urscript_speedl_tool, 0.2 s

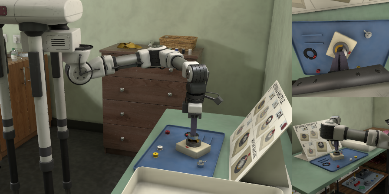R 186 474 1093, 1 100 0, -13 0 -99, 4. Base. Camera 558, 1 30 95, 100 -2 0

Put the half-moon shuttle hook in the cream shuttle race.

speedl(in_tool([0.005, 0.008, 0.010, -0.03, -0.06, 0.13]), a=5)
rq_move(255)
set_base([0.000, 0.000, 0.00])
